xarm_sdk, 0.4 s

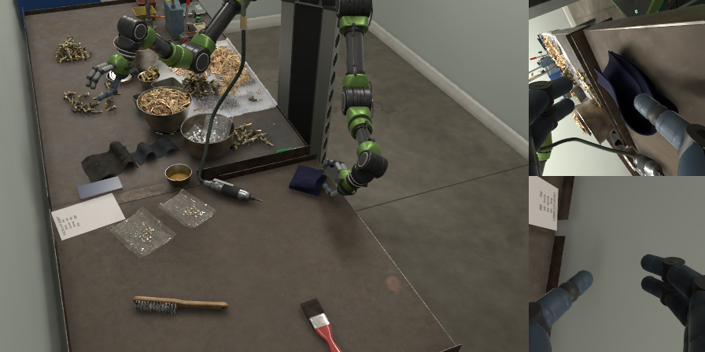R 827 -408 355, 89 -22 -39, 38 -9 92, 45, tips 0 -32 145, 12 31 146, -12 31 146. L 584 329 56, -49 -71 -50, 65 7 -75, 57, tips 0 25 146, 12 -49 147, -12 -49 147. Camera 2031 684 1286, -71 -29 -64, -40 92 2
right.set_servo_cartesian([826.9, -407.7, 354.6, 113.1, 0.2, 76.0])
right.set_gripper_position(306)
right.move_thumb(0.0, -31.7, 145.4)
right.move_index(11.5, 30.8, 146.4)
right.move_middle(-11.5, 30.8, 146.4)
left.set_servo_cartesian([583.6, 329.0, 56.1, -123.6, 25.3, 129.4])
left.set_gripper_position(386)
left.move_thumb(0.0, 25.4, 145.7)
left.move_index(11.5, -49.2, 146.5)
left.move_middle(-11.5, -48.7, 146.8)

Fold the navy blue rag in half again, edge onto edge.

right.set_servo_cartesian([826.9, -407.7, 354.7, 113.1, 0.2, 76.0])
right.set_gripper_position(308)
right.move_thumb(0.0, -31.8, 145.4)
right.move_index(11.5, 30.5, 146.6)
right.move_middle(-11.5, 30.5, 146.6)
left.set_servo_cartesian([567.7, 312.3, 54.1, -123.6, 25.3, 129.4])
left.set_gripper_position(388)
left.move_thumb(0.0, 25.4, 145.8)
left.move_index(11.5, -49.6, 146.5)
left.move_middle(-11.5, -49.0, 146.8)
